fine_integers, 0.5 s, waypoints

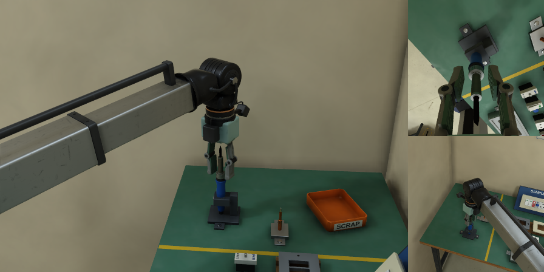R 692 -545 930, 0 0 -100, -47 -88 0, 36. Camera -247 -640 1459, 90 13 -42, 13 -99 -3
69242,-54547,92979,-30469,7580,-12,3552

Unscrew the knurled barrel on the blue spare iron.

69250,-54514,92935,-30476,7565,-20,49
